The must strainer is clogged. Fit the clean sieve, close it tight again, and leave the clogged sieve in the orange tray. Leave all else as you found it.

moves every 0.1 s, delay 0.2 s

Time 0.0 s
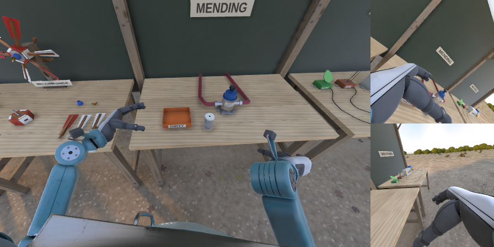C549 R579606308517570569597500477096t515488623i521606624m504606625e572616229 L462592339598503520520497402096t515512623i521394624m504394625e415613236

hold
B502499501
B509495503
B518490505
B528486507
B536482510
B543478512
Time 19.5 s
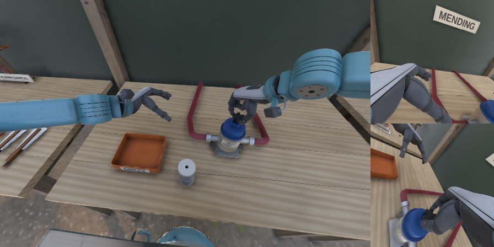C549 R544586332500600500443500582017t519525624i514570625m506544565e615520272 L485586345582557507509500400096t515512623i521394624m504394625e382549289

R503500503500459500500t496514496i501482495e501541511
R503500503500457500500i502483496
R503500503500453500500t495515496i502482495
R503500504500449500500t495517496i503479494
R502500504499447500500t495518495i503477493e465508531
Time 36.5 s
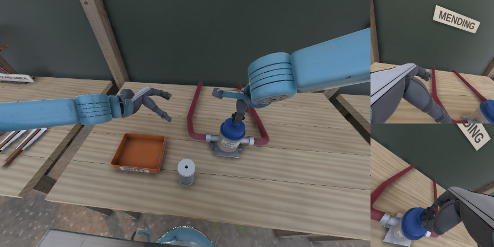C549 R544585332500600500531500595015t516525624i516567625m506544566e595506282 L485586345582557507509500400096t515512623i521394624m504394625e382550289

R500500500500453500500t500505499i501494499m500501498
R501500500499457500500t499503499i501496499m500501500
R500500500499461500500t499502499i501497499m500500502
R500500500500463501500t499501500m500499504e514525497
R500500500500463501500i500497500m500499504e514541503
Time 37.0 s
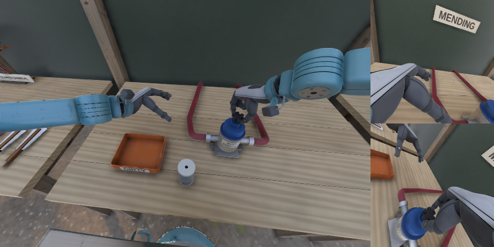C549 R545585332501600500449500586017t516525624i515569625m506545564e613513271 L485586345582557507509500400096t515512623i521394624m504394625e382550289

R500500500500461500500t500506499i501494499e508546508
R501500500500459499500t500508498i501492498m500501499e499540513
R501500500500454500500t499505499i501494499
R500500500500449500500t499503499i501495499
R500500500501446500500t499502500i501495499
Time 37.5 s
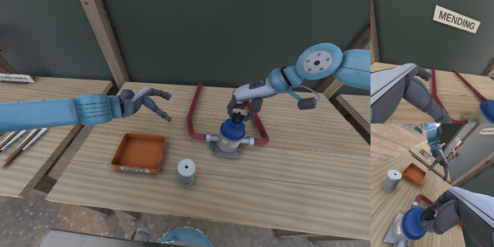C549 R545585332500600500406500533016t516525624i515569625m507544567e617531274 L485586345582557507509500400096t515512623i521394624m504394625e382550289

R500500500501445500500m500500501e464506531
R500500500500445500500t499504500
R500500500500446499500e453497530
R500500500500446499500t499503499
R501500500501446499500t499502499i500497499m500499501e454493520
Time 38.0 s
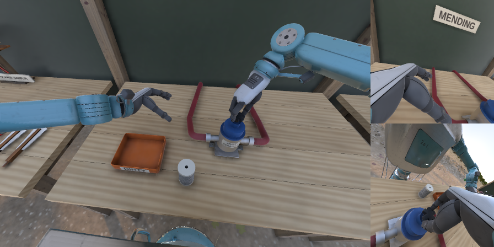C549 R545585332499600500419499441017t516524625i515569625m507544567e601538289 L485586345582557507509500400096t515512623i521394624m504394625e382550289

R501500500501446499500i500497500m500499502e457487515
R501500500501448499500i500497500e462480510
R500499500500465499500t500507499i502492499
Rm500501498
R501500500500497500500t499505499i501495498
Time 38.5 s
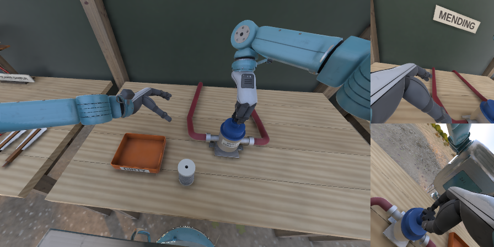C549 R545585332499600499499499400017t516524624i515568626m507543568e579533299 L485586345582557507509500400096t515512623i521394624m504394625e382550289

Rt499503499i500496499
Ri500497499
Rt500502500i500498500
R500499500501502500500t500501500i500499500
Rt500499500i500501500
R500499500500502500500t500498500i500501500
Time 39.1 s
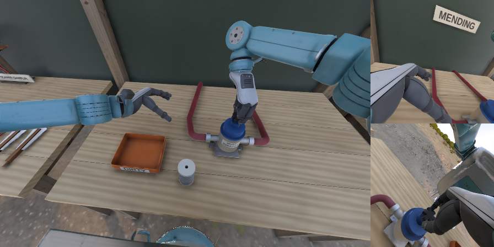C549 R545585332500600499505499400018t515524624i515568625m507544566e576532299 L485586345582557507509500400096t515512623i521394624m504394625e382550289

R500500500500503500500t501498500i501502500
R500500500500506500500t501497500i501503500
R500501500500516500500t501492500i500509500m500499503
R500501500500534500500t501491500i499511500m500499505e521499494
R501500500500548500500i499509500m500500506
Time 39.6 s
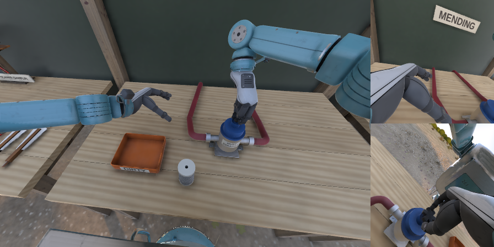C549 R545585332500600500497500400023t514520624i516572625m507544567e578532299 L485586345582557507509500400096t515512623i521394624m504394625e382550289

R501499500500554500500t500498500i499502500
R500500500500555501500t500501500i500498500m500500503e547497478
R500500500500555501500
R500499500500555501500
R500500500500555501500e541490467
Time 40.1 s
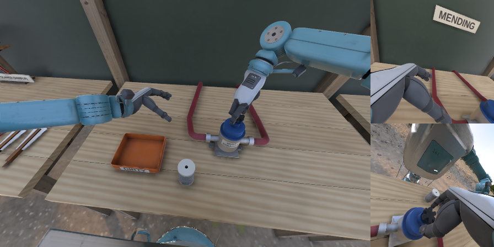C549 R545585332500600500421501439033t515514624i515580626m507544574e595532292 L485586345582557507509500400096t515512623i521394624m504394625e382550289

R500500500500554501500
R500499499500552501500e524476470 Le500501500
R500499499501548501500
R500499500501541501500
R499499500500535501500e492462489
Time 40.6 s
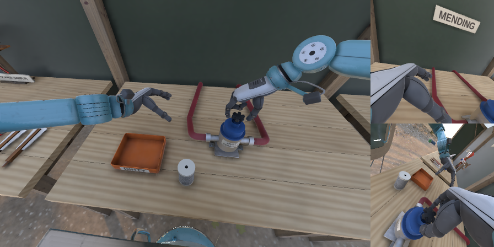C549 R545585332500600500405500530032t515514624i515579626m507543574e613525276 L485586345582557507509500400096t515512623i521394624m504394625e382550289

R499500500500532500500
R500500499500531500500e482466496
R500500499499530500500e490485499
R500500500499529500500e498501503
R500499501500530500500e502512507
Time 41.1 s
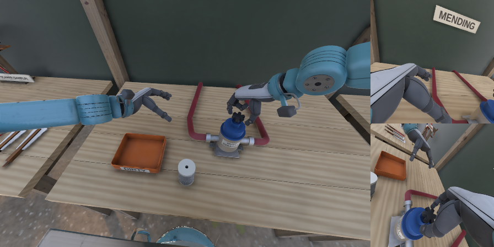C549 R545585332500600500439500579032t515514624i515579626m507543574e610506270 L485586345582557507509500400096t515512623i521394624m504394625e382550289

R500500501501539500500e498514513
R500500501501549500500
R499499502501554501500
R499499501500555500500e457490527
R500500500500555500500
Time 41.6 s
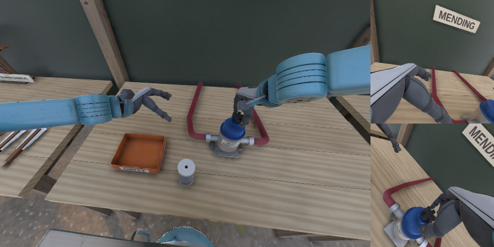C549 R545585332500600500505500600032t515514624i515579626m507543574e606509275 L485586345582557507509500400096t515512623i521394624m504394625e382550289

R500500500500555500500e451496524
R500501500500555500500
R499500500500555499500
R500500500500555499500
R500500500500555500500e470513514
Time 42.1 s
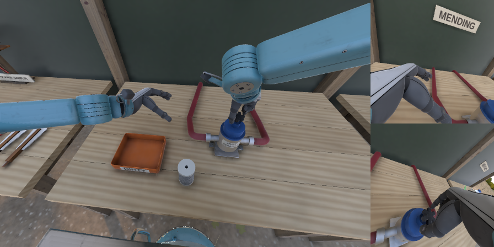C549 R545585332500600500586500551032t515514624i515579626m507543574e584507288 L485586345582557507509500400096t515512623i521394624m504394625e382550289

R500501500500554500500e472510510
R500500500500551500500
R500500500500534500500
R500500500500514500500
hold
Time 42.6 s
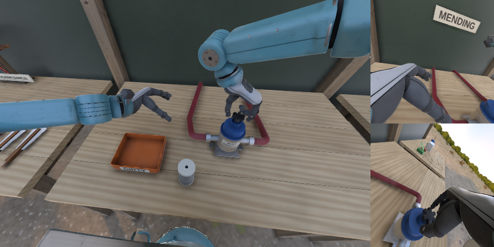C549 R545585332500600500591500459032t515514624i515579626m507543574e569513295 L485586345582557507509500400096t515512623i521394624m504394625e382550288

R500500500
hold
hold
R500500500500499500500t500502500i500498500
R500500500500498500500t500508500i500492500
R500500500500497500500t500501500i500499500
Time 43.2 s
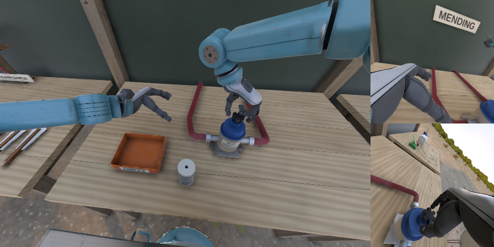C549 R545585332500600500589500455032t515514624i515579626m507543574e568514296 L485586345582557507509500400096t515512623i521394624m504394625e382550288

R500500500500495500500t501509499i501491499m500500499
R500500500500491500500t500501500i500497500m499500500
R500500500500485500500t500503500i500495500
R500500500500470500500t500507499i501493499e507488494
R500500500500455500500t500519496i502481495m500500497
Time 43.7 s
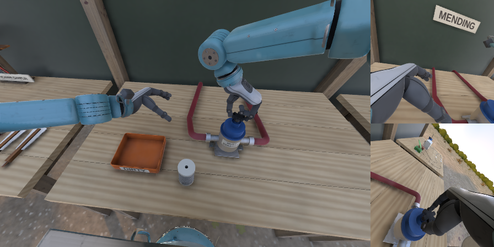C549 R545585332500600500594500465022t516520624i515572626m506543574e569513295 L485586345582557507509500400096t515512623i521394624m504394625e382550288

R500500500500448500500t501526492i503474491
R501499501500447500500t501520495i502481494m501500497e528484485
R501499501500446500500t501523493i503478493m501500497
R500499500500446500500t502524493i504477493m500500497
R500499500500447500500t502523494i504479494m500500497e543496479
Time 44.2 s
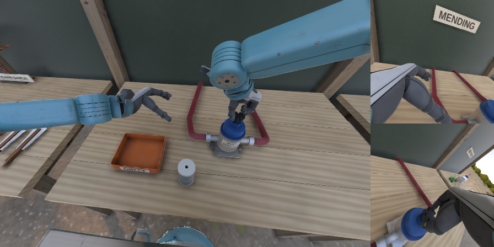C549 R545585332501600500589500546015t516525624i515567624m506543570e578507290 L485586345582557507509500400096t515512623i521394624m504394625e382550288

R500499500500447500500t501519495i503482495m500500497
R500499500500446500500t500514497i501486497m500500497
R500500500499447500500t500510498i501490498m500500497
R500500500499450500500t499507499i501492498
R501500500500453500500t499506499i501494498m500501499
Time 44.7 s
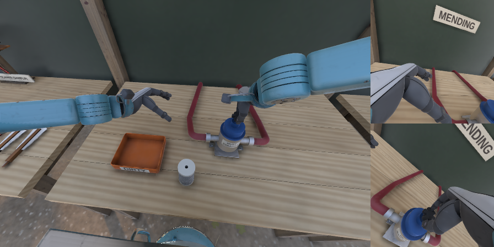C549 R544585332500600500512499599015t516525624i515567625m507543565e600507279 L485586345582557507509500400096t515512623i521394624m504394625e382550288

R501500500500457501500t499504499i501495499m500501500
R501500500499461501500t499503499i501496499m500501502e515515492
R500500501499464500500t499502499m500500503e514528499
R500500501500463500500t499501500i501496500m500499504e513540504
R500500500500461500500t499502500m500499504e508546508
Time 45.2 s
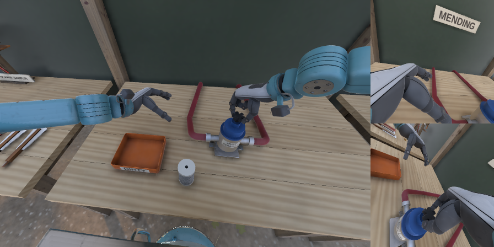C549 R545585332500600500438500579017t516525624i515569625m507544565e614514271 L485586345582557507509500400096t515512623i521394624m504394625e382550289

R501500500500459500500t499506499i501494499m500500502
R501500500500454500500t499505499i501495499
R500500500500449500500t499503500
R500500500500446500500t498502500i500496499
R500500500500445500500t499501499m500500501
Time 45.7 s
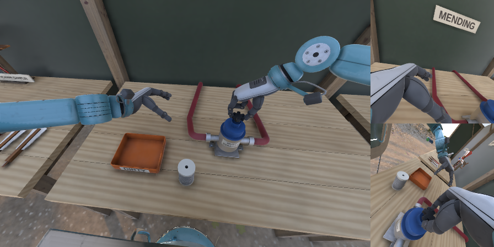C549 R545585332500600500400500506017t516525624i516569626m507544569e613535278 L485586345582557507509500400096t515512623i521394624m504394625e382550289

R500500500500445499500t499501499i500497499
R500500500501446499500m500500502e454497529
R500500500501446499500t499501500
R501500500501446499500t500504499i501494499e453494522
R500500500500446499500t500508499i502490498m500500498e455487516
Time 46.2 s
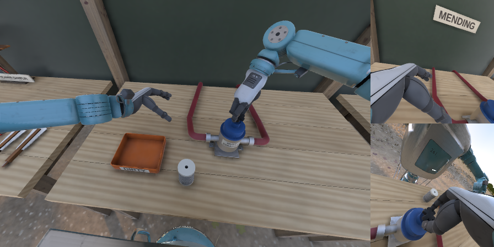C549 R545585332499600500439500420017t515524624i515569625m507543571e592538294 L485586345582557507509500400096t515512623i521394624m504394625e382550289

R500500500500448499500i501490498m500500497e461479510
R501499500500465499500i501491498m500500497
Rt499507499i500493499m500500497
Rt499505499i501494499m500500497
Rt499504499i501495499m500501499
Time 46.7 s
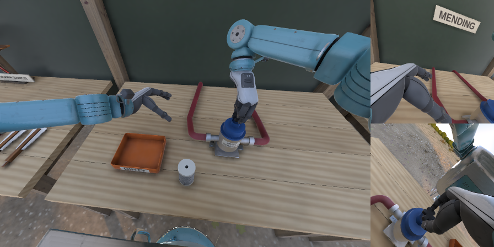C549 R545585332500600499504499400017t516524624i515568625m507544568e577532299 L485586345582557507509500400096t515512623i521394624m504394625e382550289

R500500500500500500500t500503499i501496499m500500501
Rm500500503
Rt500502500i501497500
Rt500501500i500498500m500500501
R500500500500501500500t500501500i500499500m500500498
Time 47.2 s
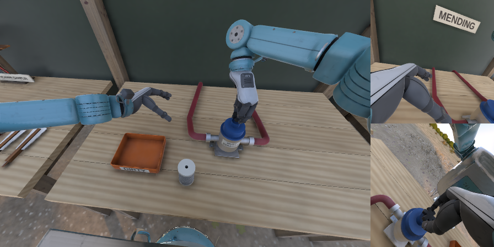C549 R545585332500600499505499400017t515524624i515568625m507544568e576532299 L485586345582557507509500400096t515512623i521394624m504394625e382550288

R501500500500502500500t500499500i500501500
R501500500500503500500t500498500i500502500
R500500500500503500500t500497500i500503500
R500500500500505500500t501497500i500503500
R500500500500515500500t501492500i500509500m500500503
R500500500501534500500t501490500i500510499m500500505e522498494
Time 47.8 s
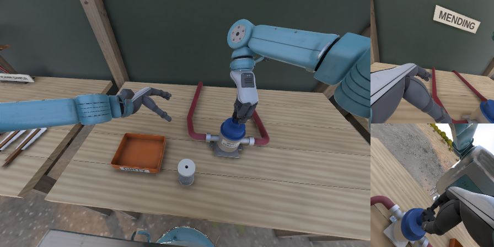C549 R545584332500600499500499400021t514521624i515571626m507544566e577532299 L485586345582557507509500400096t515512623i521394624m504394625e382550288

R500501500501548500500t501494500i500508499m499500506
R501500500500554500500t500499500i500502500
R500500500499555501500i500499500m500500503e547499478
R500499500500555501500i500498500
R500499499500555501500t500501500m500500501e546489468
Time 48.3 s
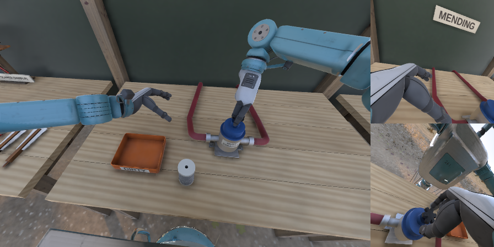C549 R545585332501600500443501418035t515513624i515581625m506543572e590533295 L485586345582557507509500400096t515512623i521394624m504394625e382550289

R500499499500555501500
R500499500500555501500
R500500500501553500500e524478469
R500499500501548501500
R499499499500540501500e503466482
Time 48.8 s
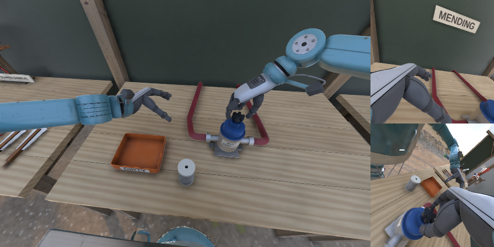C549 R545585332501600500400501503033t515514625i515580625m506543574e611528279 L485586345582557507509500400096t515512623i521394624m504394625e382550289

R499500500500534501500
R499500500500532500500
R500500499500531501500e483466495
R500499499500530500500e488481498
R500500500499529500500e496499503
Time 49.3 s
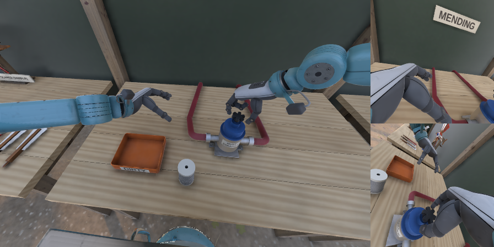C549 R545585332500600500427500568033t515514625i515580625m506543574e611510271 L485586345582557507509500400096t515512623i521394624m504394625e382550289

R500500502500530500500e501510507
R500500502500539500500e498515514
R500499501501549500500
R499499501501554500500
R499499501501555500500e457490527
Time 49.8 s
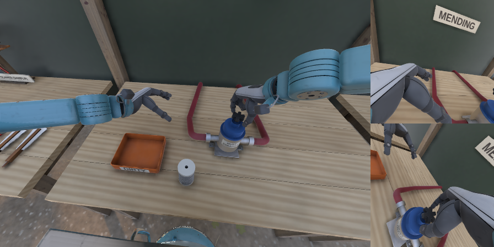C549 R545585332501600499476501597033t515514625i515580625m506543574e608509273 L485586345582557507509500400096t515512623i521394624m504394625e382550289

R500500500500555500500
R500501500500556500500e452496524
R500501500500556500500
R499500500500555500500
R500500499499554500500e465510516
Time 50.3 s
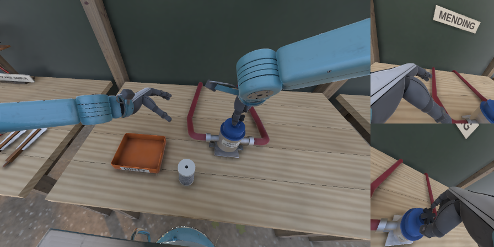C549 R545585332500600500567500574033t515514625i515580625m506543574e588506286 L485586345582557507509500400096t515512623i521394624m504394625e382550289

R500500499499554500500
R500500500500554499500e471511511
R500501500500552499500
R500500500500535500500
R500500500500514500500
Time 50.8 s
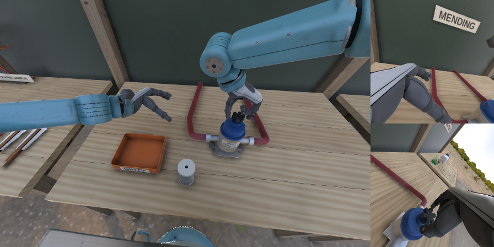C549 R545585332500600500599500484033t515514625i515580625m506543574e571511294 L485586345582557507509500400096t515512623i521394624m504394625e382550289

R500500500
hold
hold
R501500500500499500500t500505500i500495500
R500500500500498500500t500510500i500490500
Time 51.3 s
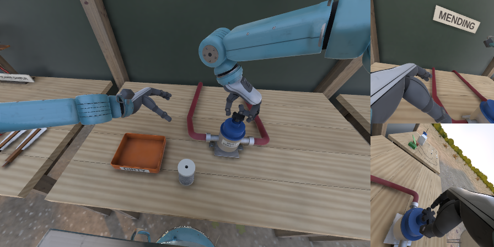C549 R545585332500600500589499454033t515514625i515580625m506543574e568514296 L485586345582557507509500400096t515512623i521394624m504394625e382550289

R500500500500496500500t500504500i500496500
R500500500500495500500t501514497i502487497m500500498
R500500500500491500500t500499500i500496500m500500501
R500500500500485500500t500506499i500494499m501500500
R500500501500470500500t501516496i502485496m500500498e508487493
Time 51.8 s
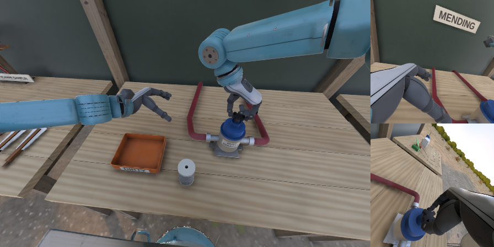C549 R545585332500600499592499460019t516523624i516570624m506543573e569514296 L485586345582557507509500400096t515512623i521394624m504394625e382550288

R500500501500455500500t502526492i504476492m500500497
R501499500500448500500t502519495i503482495m500500497
R501499501500447501500t502521494i502480494m500500497e529485485
R500499501500446501500t502523493i502479493m500500497
R500499500500446500500t503527492i503476492m500500497
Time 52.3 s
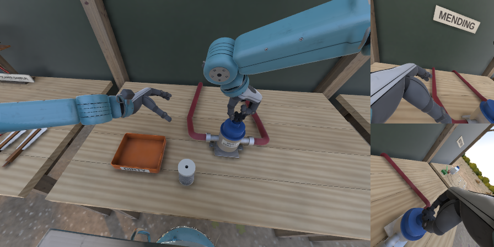C549 R545585332501600500596499527015t516525624i517567624m507543570e575508292 L485586345582557507509500400096t515512623i521394624m504394625e382550289

R500499500500447500500t502524493i503479493m500500497e543496479
R500499500500447500500t502521494i503481494m500500497
R500500500500446500500t501516496i502485496m500500497e546507475
R500500500500447501500t500512498i501489498
R500500500500450501500t500508499i501493499m500501498e542522477
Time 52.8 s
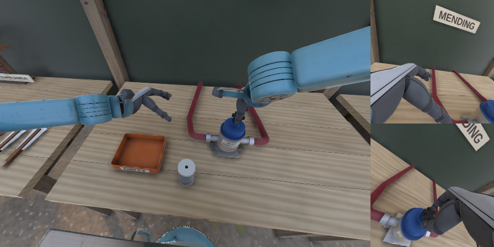C549 R545585332501600500531500595015t516525624i515567625m507543565e595505282 L485586345582557507509500400096t515512623i521394624m504394625e382550289

R500500500500453500500t499506499i501494499
R501500500499457500500t500504499i501496499m500501500
R500501500500461500500t500503499m500500502
R500500500501463500500t499502500i501496500m500500504e512526499
R500500500500462500500t499502500i501497500m500499504e513541504
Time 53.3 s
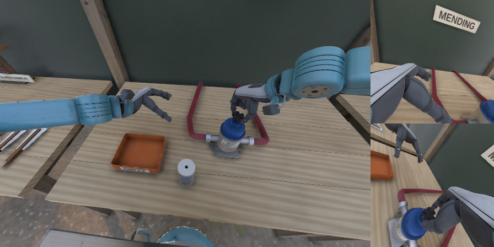C549 R545585332500600500449500586017t516525624i515569625m507545563e613513271 L485586345582557507509500400096t515512623i521394624m504394625e382550289

R501500500500461500500t500504499i501496499
R501500500500459500500t499503499i500497499m500500502
R500500500500454499500t499502500m500500502
R500500500500449499500t499502500m500500502
R500500500500446500500t499503499i501495499e471514530
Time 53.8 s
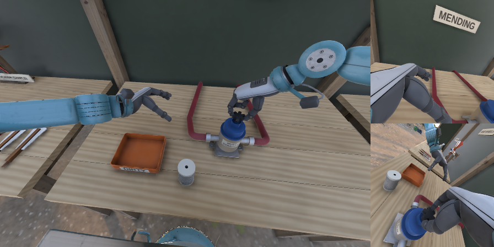C549 R545584332500600500406500534017t516525624i515569625m507544568e617528273 L485586345582557507509500400096t515512623i521394624m504394625e382550289

R500500500500445500500m499500500
R500500500501445500500t499502499
R500500500501445500500t499503499i501494499m500500499e454503530
R500500500500446499500t499506499i501492499
R500500500500446499500t499509499i501489498m500500497e452496521
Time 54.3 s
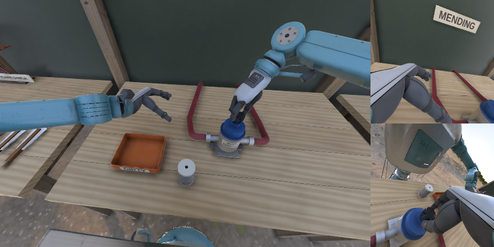C549 R545584332499600500419499441017t516525624i515569625m506543569e601536288 L485586345582557507509500400096t515512623i521394624m504394625e382550288

R500500500500446499500t500511498i502488497m500500497e456489514
R501500500501448499500t499509498i501490498m500500497e462482510
R501500500501465499500t499507499i501493499m500501498
Rt499505499i501495499
Rt499504499i501496499m500501500
